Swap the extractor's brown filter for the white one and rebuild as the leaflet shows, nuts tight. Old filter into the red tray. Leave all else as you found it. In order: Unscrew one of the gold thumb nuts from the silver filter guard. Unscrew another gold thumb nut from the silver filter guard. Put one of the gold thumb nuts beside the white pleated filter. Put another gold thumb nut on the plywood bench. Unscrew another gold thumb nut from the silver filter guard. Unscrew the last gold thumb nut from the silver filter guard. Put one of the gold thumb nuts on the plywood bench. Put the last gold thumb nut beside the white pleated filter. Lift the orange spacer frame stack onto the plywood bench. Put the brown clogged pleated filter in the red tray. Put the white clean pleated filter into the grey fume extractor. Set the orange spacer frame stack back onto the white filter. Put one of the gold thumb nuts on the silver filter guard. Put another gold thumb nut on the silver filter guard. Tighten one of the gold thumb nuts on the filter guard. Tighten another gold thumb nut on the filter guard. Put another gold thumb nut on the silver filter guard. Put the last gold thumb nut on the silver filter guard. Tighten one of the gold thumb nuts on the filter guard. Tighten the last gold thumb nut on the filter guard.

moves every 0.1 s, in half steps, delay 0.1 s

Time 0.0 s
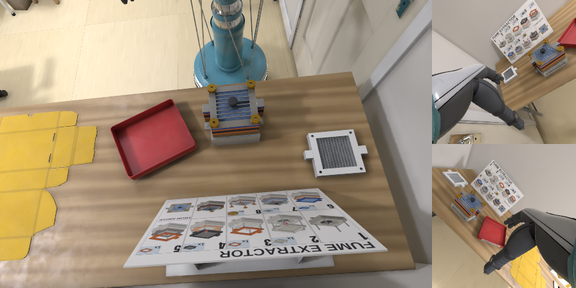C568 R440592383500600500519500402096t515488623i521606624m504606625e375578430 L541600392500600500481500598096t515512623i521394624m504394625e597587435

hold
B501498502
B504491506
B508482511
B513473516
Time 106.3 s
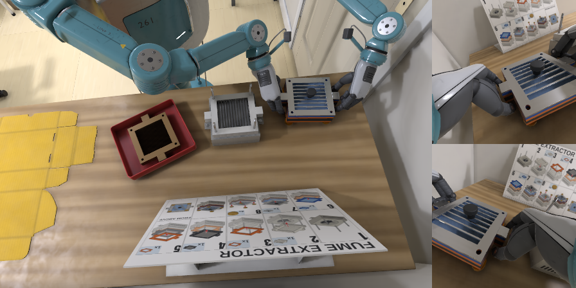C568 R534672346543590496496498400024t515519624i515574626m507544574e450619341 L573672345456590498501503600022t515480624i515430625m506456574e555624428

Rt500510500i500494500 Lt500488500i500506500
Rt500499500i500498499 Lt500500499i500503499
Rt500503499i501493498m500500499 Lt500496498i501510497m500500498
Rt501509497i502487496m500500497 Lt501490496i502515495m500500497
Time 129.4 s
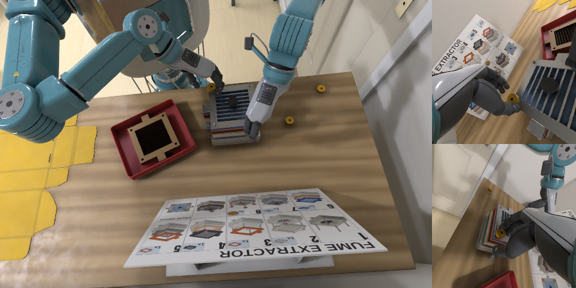C568 R478644344501600500596499471038t515524624i527581626m506573626e399600302 L513645315499600501541500591040t518485625i524429625m507430626e547612402

R566502495i497489498m500498499 L534500559t496492499
R559498524i499497499m500502500 L498500559t500499500
R530500535i500501500 L459502539
R520498542t505505500 L436502537t502502500
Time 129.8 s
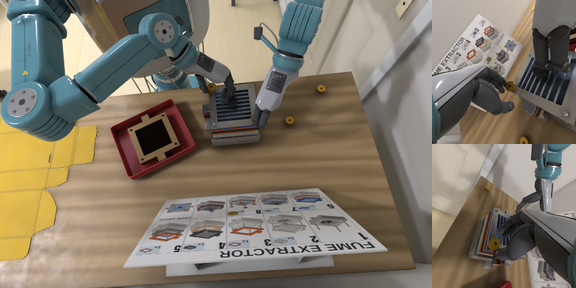C568 R487645343499600500595501470038t509517624i523569625m506570625e405600304 L516645323500600499541501591036t513476624i523421626m507429625e552611410

R508498549499500498500t508509499 L444502524i500510498
R472498549t510513499 L465504475i500504499m501509498
R441502524t505509499 L487502432i500501500m500507498
R445502481t500501500 L510500439i500499500m500502499
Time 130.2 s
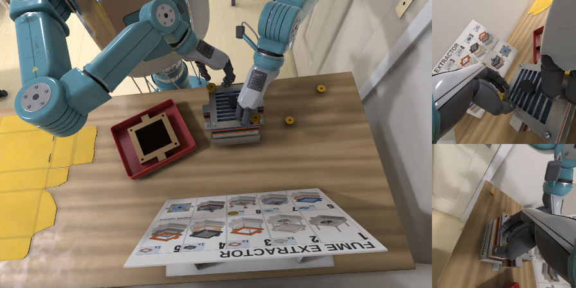C568 R484645352500600499596500470032t517524624i524571625m506571625e411600305 L507645322499600500541500591032t515477624i524431625m507429625e550612408

R465500454 L530500466i500499500m500499500
R471502438t498498501m499493499 L543498474
R486504442m499488498 L544500483t492494500
R532504460t499499500i497490499m500490498 L543500522t492490499
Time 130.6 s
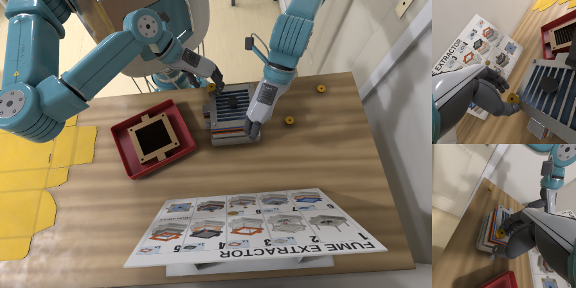C568 R478645344501600499596499471038t516523624i526581626m506574626e400600302 L513645315499600500541500591040t518484625i524430625m507429625e547612402

R565500494i498489499m500498500 L531500559t497494499
R559498524i500497500m500501500 L498500559t501499500e528498546
R530500535i500501500m500502500 L460500541t502501500
R520500542t505505500m500502500 L437502539
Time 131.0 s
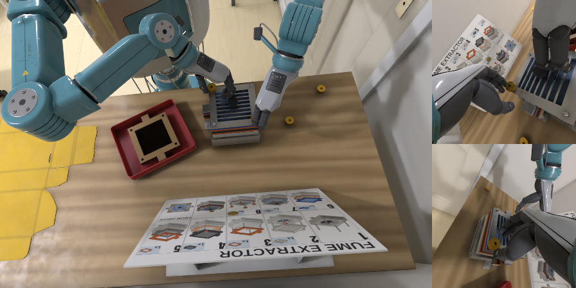C568 R487645343499600499595501470037t508517624i524569625m506570625e405600304 L516645323500600499541501591037t514476624i523421626m507429625e552612410

R508498549t509508500 L444502524i500510499
R471498550t512513500 L465504475m501509499
R440500525 L487502432i500501500m500508498
R445502481t500502500 L510500439i500499501m500502500
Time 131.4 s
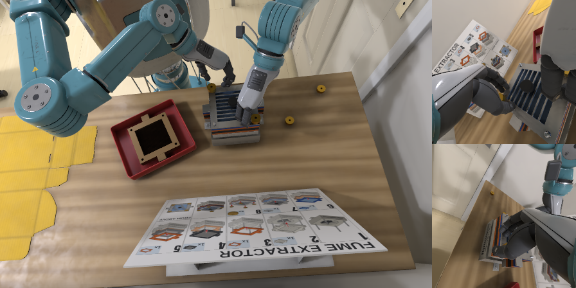C568 R484645352500600499596500470032t517524624i523571625m506571625e411600305 L507645323499600500541500591032t515477624i524431625m507429625e550612408

R467500452t498498500 L529498464
R471502438m499493498 L543498474i500499500m500499500
R485504440m498488498 L544500483t492494499m500499500
R530504462i498490499m499490498 L543500522t492490499
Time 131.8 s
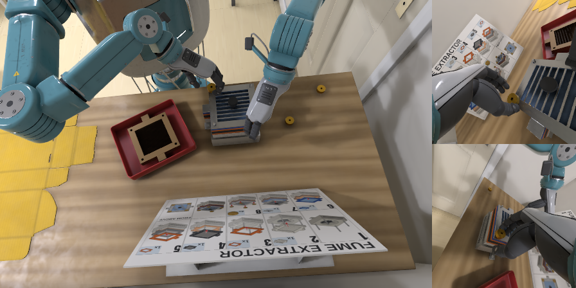C568 R478645344501600499596499471039t516523624i526581626m507574626e400600303 L513645315499600501541500591040t518484625i524429625m507430625e547611402

R566502495t499500500i499490499m500498500 L531500559t497494499
R560498526i500497500m500501500 L499500560t501499500
R530500535i500501500 L460500541
R519500540t505506500m500502500 L436502537i501508499e505498508
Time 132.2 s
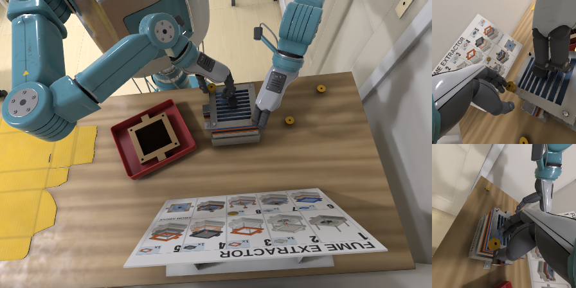C568 R487645343499600500595501470038t509516624i524569625m506570625e405600304 L516645323500600499541501591037t514476624i523420626m507429625e552612410

R509498547t509509500i500501500 L444502524t501501500i500511499
R472498549t511513499 L466504474m501509498
R440500525 L489502431i500501500m500508498
R443502482t500501500 L508500440i500498500m500502500
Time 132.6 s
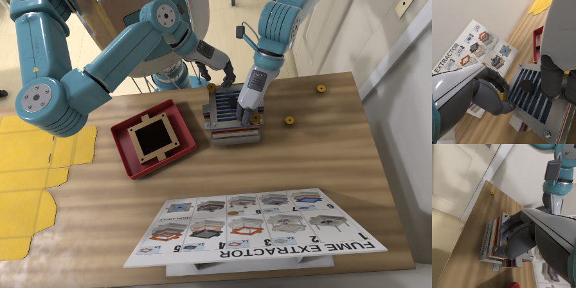C568 R484645352500600499596500471032t517524624i524571625m506571625e411600305 L507645322499600500541500591032t515477624i524431625m507429625e550612408

R465500454 L529498467m500499500
R471502438t498498501m499492499 L540498474t497497500m500498501
R488504441m499487498 L544500483t492494499
R532504460t499499500i497490499m499489498 L543500522t492490499
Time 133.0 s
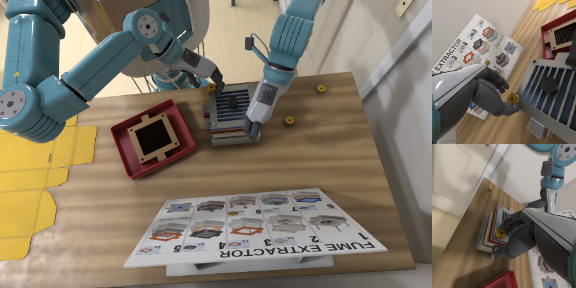C568 R478645344501600499596499471039t516523625i526581626m507574626e400601302 L513645315499600501541500591040t518484625i524429625m507429625e547611403

R565502494i498489499m500498500 L533500558t497493499
R559498524i499497500m500502501 L498500559t500499500
R530500535i500501500m500503500 L460500541t502501500
R520498542t505506500m500502500 L436502537i501508500
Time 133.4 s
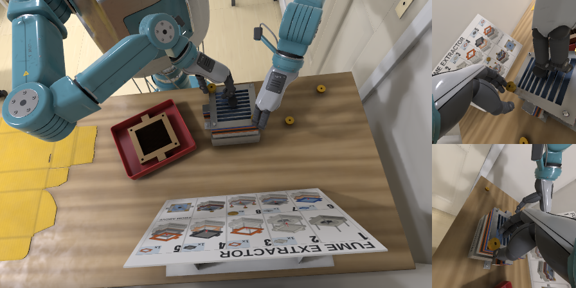C568 R487645343499600500595501470038t509516624i523569625m506570626e405601304 L516645323500600499541501591036t513476624i523420626m507429626e552612410

R507498548t509509500 L444502524i501511499e498496494
R472498549t511513499 L466502474i500504500m500509498
R440502525t505510499 L489500431i499500500m500507498
R445502481t500501500 L508502440i500499500m500502499
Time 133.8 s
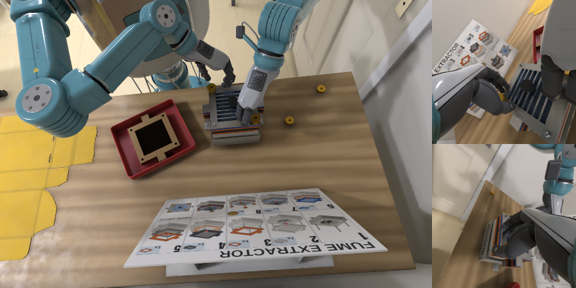C568 R484645352500600499596500470032t517524624i524571625m506571625e411601305 L507645322500600500541500591032t515477624i524431625m506429625e551612408

R465500454t498498500 L529500467i500499500m500499500
R471502438m499493498 L542500473t497497500
R486504442m498487497 L544500483t492495499
R532504460i497490499m499489497 L543500522t492490499
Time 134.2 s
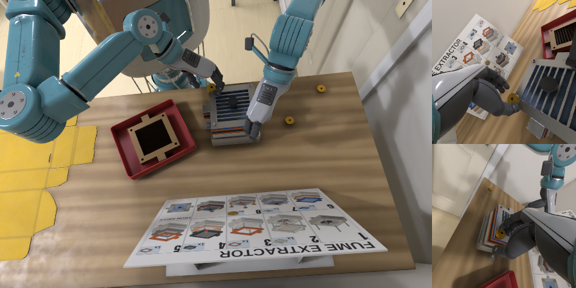C568 R478645344501600499596499471039t516523624i526581626m507574626e400601302 L513645315499600501541500591040t518484625i524430625m506429625e547611403

R565500494i498489499m500498500 L533500558t497493499
R559498524i500497500m500502501 L498500559t501499500
R530500535i500501500 L460500541
R520500542t505505500 L436502537i501508499
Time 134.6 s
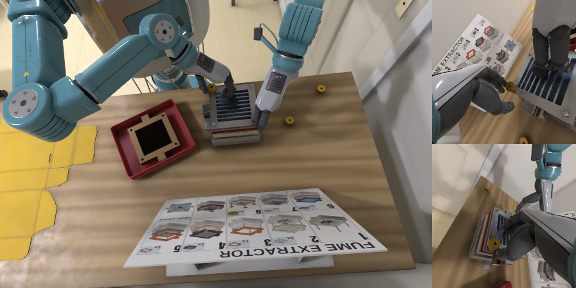C568 R487645343499600499595501470038t509517624i524569625m506570625e405601303 L516645323500600499541501591036t514476624i523421626m506429625e552612410

R510498548t509508500 L446502523i500510499
R472498549t511513500 L465504475m501509498e479494461
R440500525 L488502434i500501500m500508498e468488444
R443502482t500502500 L508500440i500499500m500502500
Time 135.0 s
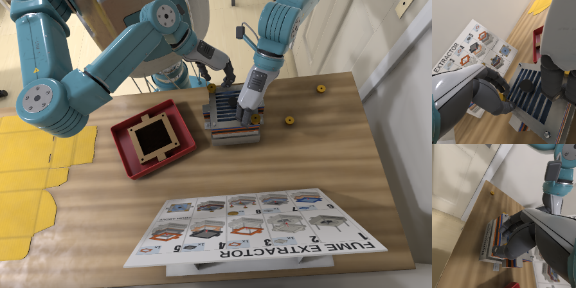C568 R484645352500600499596500470032t517524624i524571625m506571625e411601305 L507645322500600500541500591032t515477624i524431625m506429625e550613408

R465500454t498498500 L528500465
R471502438m499493498 L542500473i500499500m500498501
R487504439m499487497 L546500482t492494499m500499500
R532504460i497490499m500489497 L544500524t492489499
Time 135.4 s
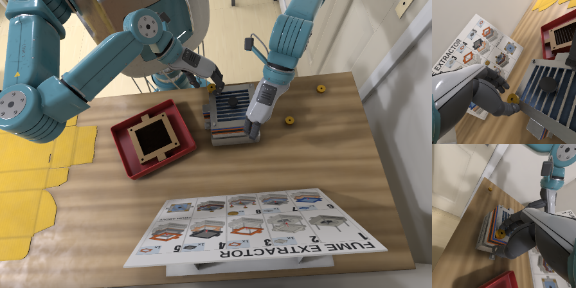C568 R478645344501600499596499471039t516523624i526581626m506574626e400601302 L513645315499600501541500591040t518484625i524430625m506430625e547611402

R566502495t499500500i498490499m500498500 L531500559
R559500524i500497500m500502501 L498500559t501499500
R530500535i501500500 L460500541t502502500
R519500540t505506500 L436502537
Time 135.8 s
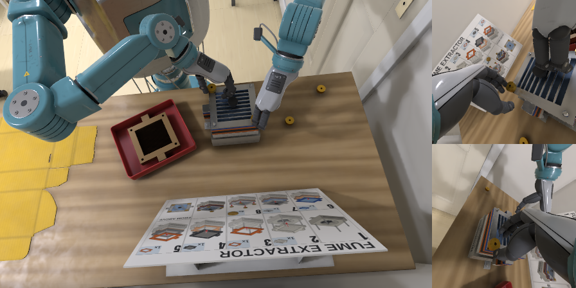C568 R487645343499600500595501470038t509516624i523569625m506570625e405601304 L516645323500600499541501591036t514476624i523421626m506429625e552612410

R508498549t509509500i500501500 L446502523i500511499
R471498550t512513500 L465504475i500504499m501509498
R444500534t506510499 L482502435i500501500m500507498
R454502513t500501500 L488500448i500498500m500502500
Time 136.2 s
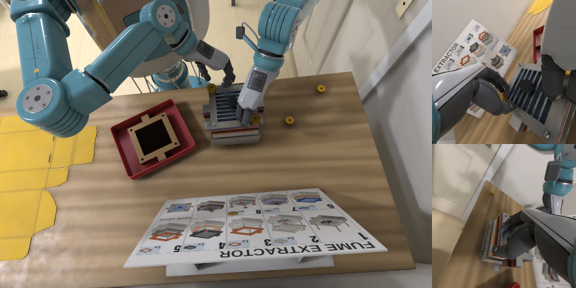C568 R484645352500600499596500470031t517524624i524570625m506570625e411601305 L507645322500600500541500591032t515477624i524431625m506429625e550613408

Rt498498500 Lm500499500
hold
Lm500499500
Rt499499500 Lt499499500
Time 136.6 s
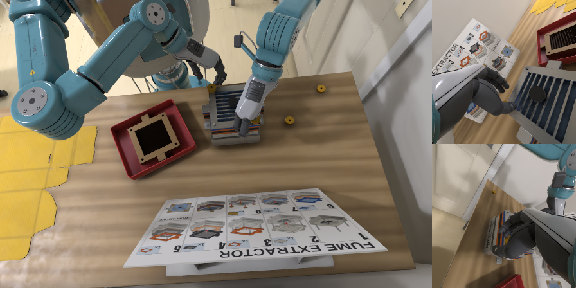C568 R480645353500600500595500470032t516523624i524570625m506571625e409601305 L506645318500600500542500591034t516478624i524429625m506429625e547613403

hold
R498500489 L507500496e503492501
R490500466 L520500490
R481500445 L533500481499502498500
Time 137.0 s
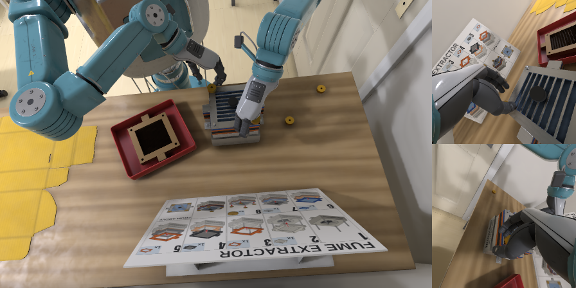C568 R480645353500600500596500471033t515523624i524570625m507572626e408601304 L507645318499600500542500591034t517478624i524429625m506429625e547612403

R473502429 L542502473
R486504438m497488497e447492492 L546502482499500498500t490496500
R530504462i497490499m499491498 L547500522t488489499
R564500496i498490499m500498500 L532500556t495492499
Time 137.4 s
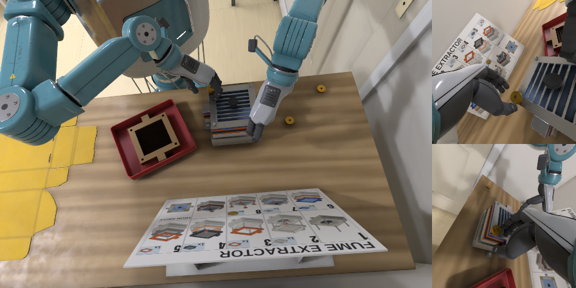C568 R478645341500600500595500470034t515523624i524574626m506570625e397601302 L514646315500600500542500591036t515479625i524429625m506429625e547611403

R557500525i500498500m500501501 L498500556t501499499
R530500535 L460500541t503501500
R520500542t505505500i500502500m500502500 L436502537i501507499
R508498549t509509500i500501500 L446502523i501511499
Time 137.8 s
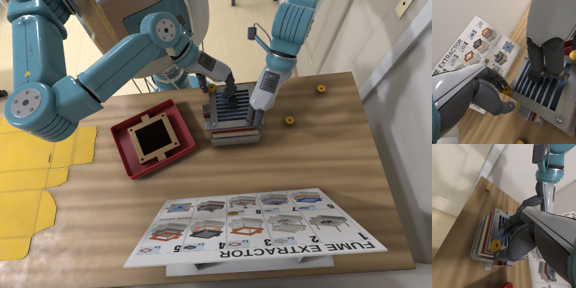C568 R487646344499600500595500470040t507515624i524570625m506570626e407600304 L513645324501600499541501591038t514476624i524423626m505424626e552613411

R471498550t511514500 L462504475i500505500m501509499
R440500525t507511499 L487500432i500501500m500507499
R445502481t500502500 L508500440i500499500m500502500
R465500454t498498500 L529500467
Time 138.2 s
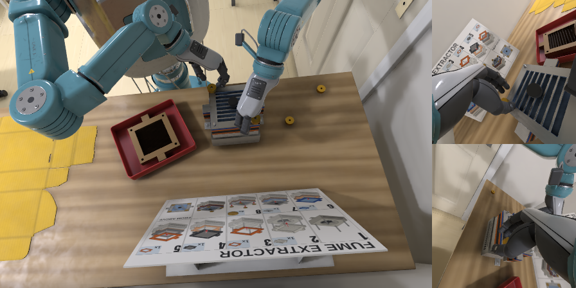C568 R481645352501600500596499471032t518526624i524571625m507574626e409600305 L507646318500600500542500591033t516478625i524431625m506430625e548613405

R471502438m499493499 L543500474i500499500m500499500
R486504442m499488498 L547500484t490496499
R532504460t499499500i497490499m499489498 L556500521t487494500e527494537
R567504492i497487498m500498499 L547502550t484490499
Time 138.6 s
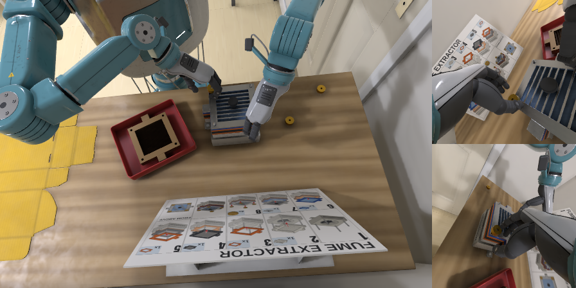C568 R477645341501600500595499470034t516523624i525576626m506570625e397600302 L513645316500600500542500591040t526485625i524430625m506429625e547612402

R559500521i499496499m500502500 L500502555t492494499
R528498536i500501500 L458500542t498499500
R520500542t505504500 L436502537t500501500
R508498549t510506500 L443502525t502501500i501510499
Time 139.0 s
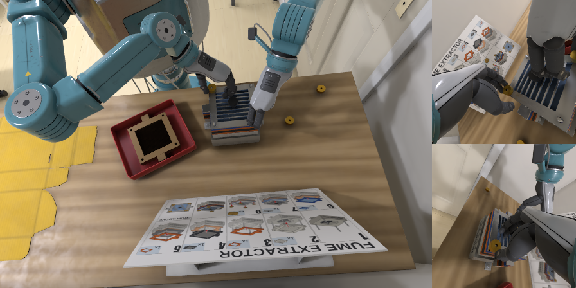C568 R487646344499600499595500470038t504517624i523570625m506570625e407600304 L513645324500600499541501591037t513476624i524423626m505425626e552612411

R469498556t517509500 L458502480t501501500m501508498
R445498536t520514500 L487500437i500501500m501506498
R447502484t504504500 L510500439i500499500m500501500
R466500451t498499500 L529500464
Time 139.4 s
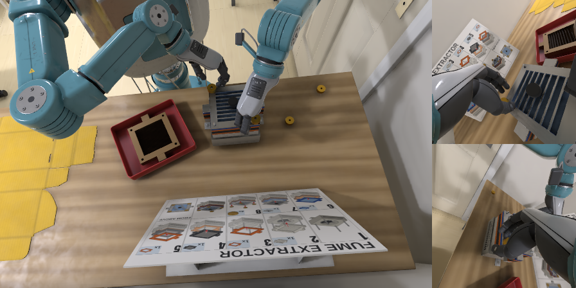C568 R481645352501600500596499471032t519525624i524571625m507573626e409600305 L507646319500600500542500591034t515478624i524430625m506430625e548613405

R470502436t496498500m499494499 L540500474
R486504438t497498500m498487497 L547500484t492494499
R531506449i497495499m499486497 L551500519t489490499
R563504483i495488499 L535502551t491489498e537500557
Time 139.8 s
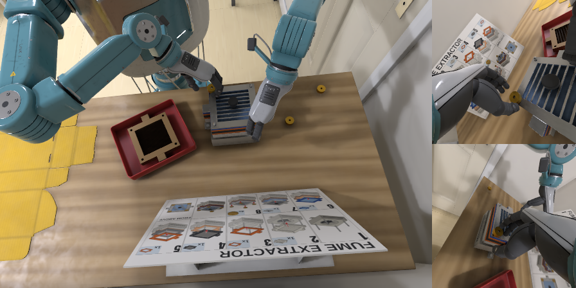C568 R478645342500600500596500471036t516523624i526577626m507571625e398600302 L515645316500600500542500591036t517481625i524429625m506429625e547612403

R556498523i499496500m500500501 L497500557t498498500
R530498538i500499500m500503501 L461498542t501501500
R520498542i500501500 L436502537t502502501
R507498551t510507501 L441502524i501511499
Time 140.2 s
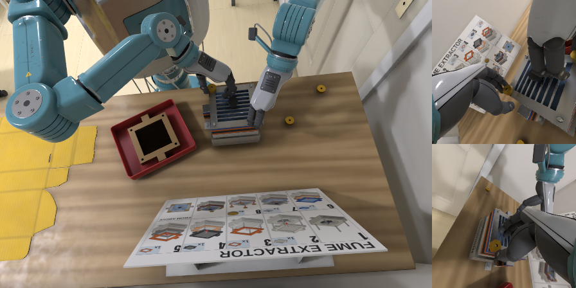C568 R487646344499600499595500470038t505517624i524570625m506570625e407600304 L513645324500600499541501591037t514476624i524423626m505426626e552612410

R471498555t516509501 L458502480
R444498534t517513500 L487500437i500501500m501506499
R447502484t504504499 L510502439m501501500
R476502459500496500500t498499500 L524500475500496500500i500498500
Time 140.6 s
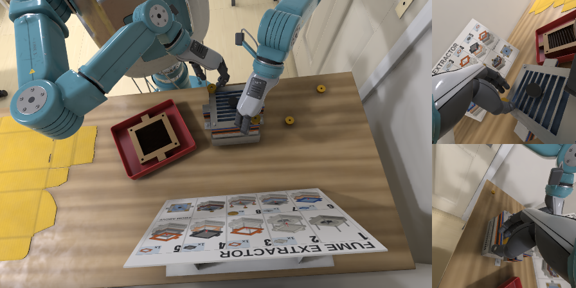C568 R481645352501600500596499471032t519525624i524571625m507573626e409601305 L507646319500600500542500591033t515479625i524431625m506430625e548613405

R510504460499488503500t496498500 L529500512497486499500m500499500
R523504469499472503500m497490498 L521504522499468498500t494495499
R517502489501446502500m499492498 L511502517500444500500t495495499
R506498498499438498500t499499500m500498499 L504498509500438500500t499498499
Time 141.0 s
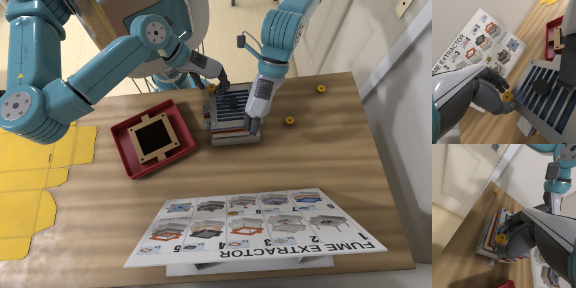C568 R482646346499600500599500486032t516524624i524571625m506571625e402601303 L511646320500600500527500596033t515477625i524429625m507429625e549613406

R502498499501462497500m500501500 L498498501500460500500t501500500e498492497
Lt501501500
R502500499500498500500
hold
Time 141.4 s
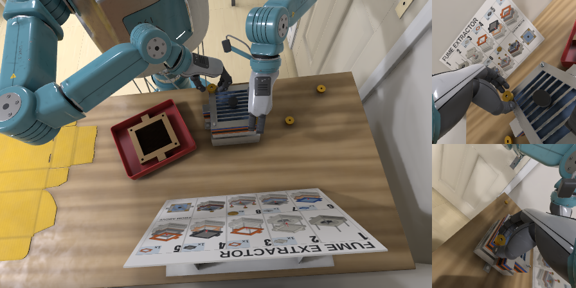C568 R483646346501600500600499510033t515523624i524571625m506570625e398600302 L511646320500600500503500600033t515477624i524429625m507429625e549612406

hold
Rt500501500i500499500m500499500 L500500500t500499500i500501500m500502500
Rt500504500i500496500m500496500 Lt500496500i500504500m500505500
Ri500496500 Lm500505500
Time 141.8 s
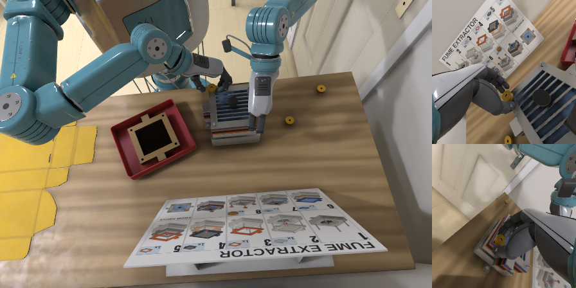C568 R483646346501600500600500510032t515523624i524570625m506570625e398600302 L511646321500600500503500600032t515476624i524430625m507430625e549612406

Rt500504500i500496500m500496500 Lt500496500i500504500m500505500
Rt500504500i500495500m500496500 Lt500496500i500504500m500505500
Rm500496500 Li500504500m500505500
Rt500499500i500495500m500496500 Lt500501500i500504500m500501500
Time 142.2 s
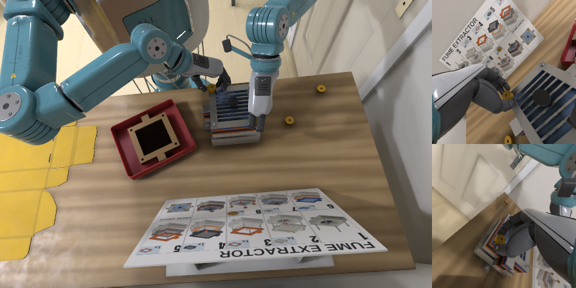C568 R483646346501600500600500510022t515527624i524564625m506564625e398600302 L511646321500600500503500600022t515472624i524435625m507436626e549612406

Ri500495500m500498500 Li500504500
Rt500504499i500499499 Li500504500
Rt501517495i499494497m500494497 Lt501491498i499503499m499506498
Rt502524492i498490496m499490495 Lt502480494i498508497m499511496
Rt502522493 Lt503472490i497512495m499515493
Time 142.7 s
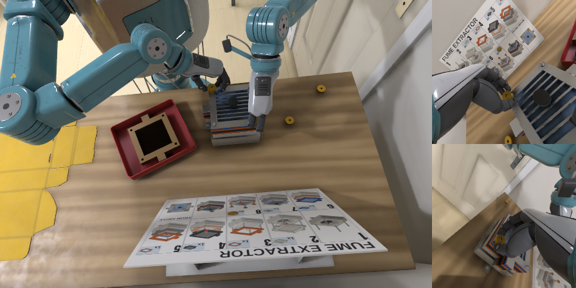C568 R483646346500600500600500510018t516529624i524562625m506562625e398600302 L511646320500600500503500600019t515471624i524439625m506437626e549612406

R500500500500502500500
R500500500500512500500 L501500502500512500500i498512496
R500500500500528500500 L501500502500528500500
R500500500500538500500 L501500502500538500500t502473489i498513495m500515493
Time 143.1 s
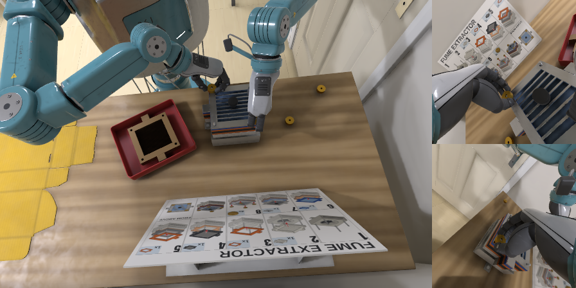C568 R483646346500600500600500504017t515530624i524561625m506562624e398601302 L511646321500600500509500600016t517469624i524439625m506438625e549612406

R500500500500540500500t503521493i498490497m500489496 L500500500500540500500t500471488i498515494m499516493
R499500498498540501500t504524491i498489496m500487495 L500500500500540500500
R501500497498540501500t506527489i498488495m500485493 L498500501500540500500t497472488i497516494
R501500497500540500500t508528488i498487495m499484492 L500500500500540500500t496472488m501514493
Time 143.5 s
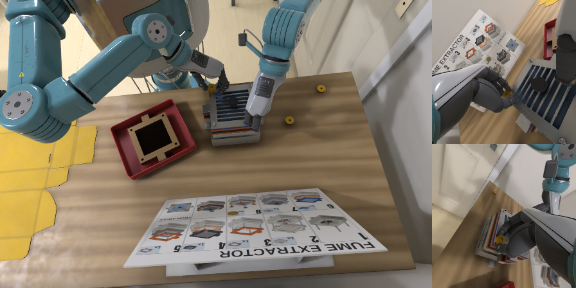C568 R483646346500600499597500476016t511531623i524560624m506564625e403601303 L511646321500600500536500593014t520468624i525439625m504439625e550612407

R499500498500540500500t509528489 L501500497500540500500
R498500497500540500500t510528489i497489496 L500500500500542500500t493473489
R501498497498540501500 L500500500500542500500
R499498496498540501500t512527489i497488496 L500500500500540500500t491473488
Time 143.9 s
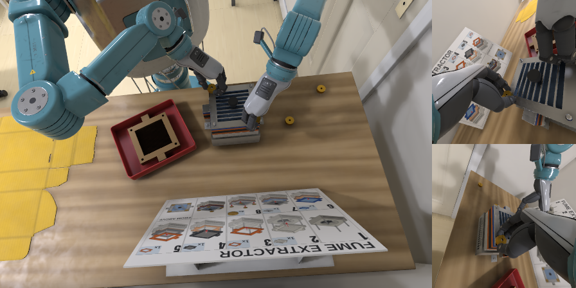C568 R483646346500600500587500451014t509532623i524560624m506563625e409601305 L512646321500600500561500579014t523468623i524438625m505439625e549613405

R499500496498540501500 L500500500500540500500
R498500497500530500500t513528489m500484493 L498500501500528500500t489473488
hold
Rt514528489
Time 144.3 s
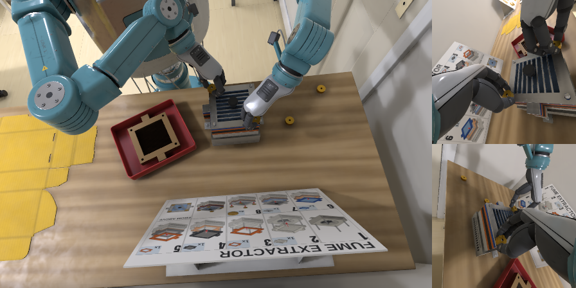C568 R483646346500600500574499432014t509532623i525559624m506563625e416601307 L512646320499600499577501564015t518468624i524437625m506440625e546613402

hold
Rt515528488m498483492
R500500500500500500500 L500500500500500500500
Rt516528488i496488495
Lt493472488m500513494
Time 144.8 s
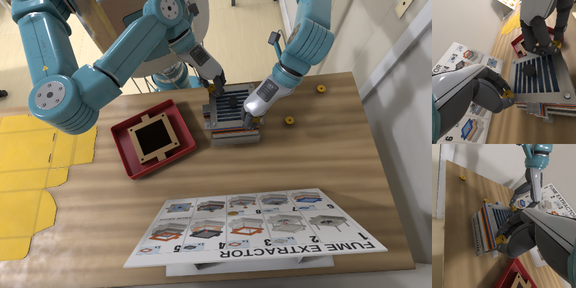C568 R483646346501600500574499432014t510532623i525559624m505563625e417601307 L512646320499600499577501564015t517469624i524437625m506440625e546613402

R499500498
R500500500500500500500 L500500500500500500500
hold
hold
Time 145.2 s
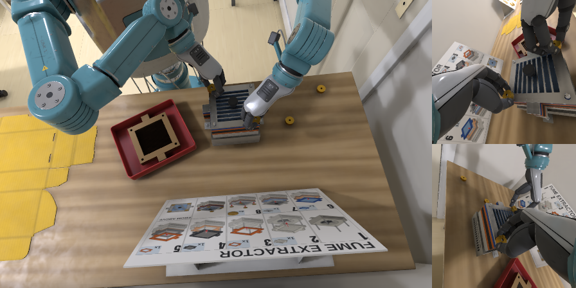C568 R483646347501600500574499433015t513532623i524559625m504563625e416601307 L512646320499600499576501565015t515469624i524437625m506440625e546613402

hold
Rt511523491i497490496m501487494 Lt496477491i498513495m500510495
Rt505509498i499496499m501495498 Lt498491498i499505499m500504499
Rt500499500i500501500m499500500 Lt500501500i500499500m500499500
Rt500499500i500501500m499501500 Lt500501500m500499500
Rt501499500i500502500m500501500 Lt499501500i500499500m500498500
Rt501499500i500502500m500502500 Lt499502500i499498500m500498500
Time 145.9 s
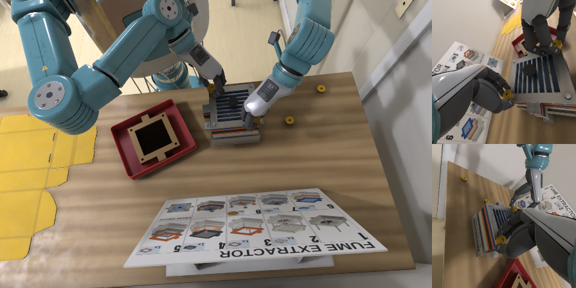C568 R483646347501600500574499433018t512529624i524561625m504565625e416601307 L512646320499600499576501565019t515471624i524435626m505439625e546613402

Rt501495500i500506500m500505500 Lt500505500i499495500m500494500
Rt502489500i500513500m501511500 Lt500511500i499489500m501487500
Rt502491500i499513500m502508500 Lt500508500i500492500m501487500
Ri499507500m502504500 Li500496500m501494500
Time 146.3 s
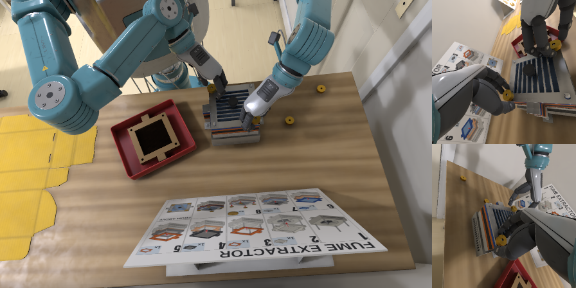C568 R483646347501600500574499433035t513522624i524571625m504573625e416601307 L512646320499600499576501565036t515478624i523427626m506428625e546613402

hold
Rt501500501i500499500 Lt501500500
L500498500
L498482501502502499500
R500498500 L501464504
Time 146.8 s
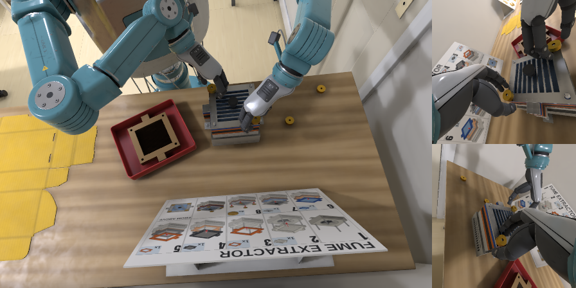C568 R483646347501600500574499433041t515519624i524574625m506575625e417601307 L512646321499600500576501564041t515481624i523425626m506425625e546613402

R499482498499502503500 L521458517500490500500
R501464494 L548466533500476500500
R530454490501498502500 L568482546500466500500
R561454484500494500500 L574498552500464500500
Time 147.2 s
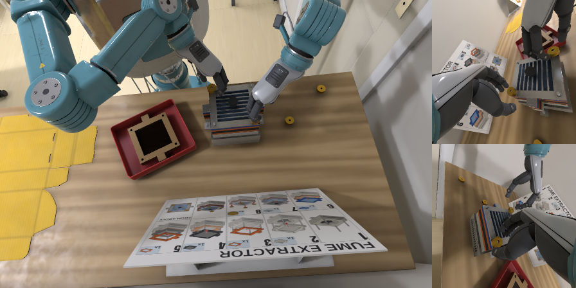C568 R484641346500600499573500432040t515519625i524574625m506575625e417599308 L518638325500600500569500572041t515481624i523425626m506425625e549610406

R588468478500490500500 L577510552500462500500
R601486475500486500500 L580514553500462500500e532500582
R605504475500486500500 L579520551500462500500e527498582
R605514475499486498500 L577522552500462500500
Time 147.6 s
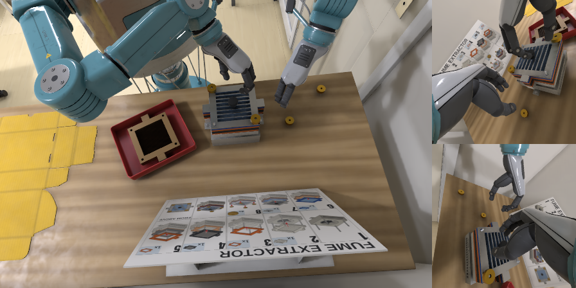C568 R502635341499600500579501438040t515519625i524574625m506575625e424594311 L534640336500600499547501588041t515481624i523425626m506425625e557610422

R605526475501486497500 L577528552500462500500
R602534474501486497500 L577530552500462500500
R596548476499486498500 L577538552502464499500
R588562478499488498500 L577542552500464500500
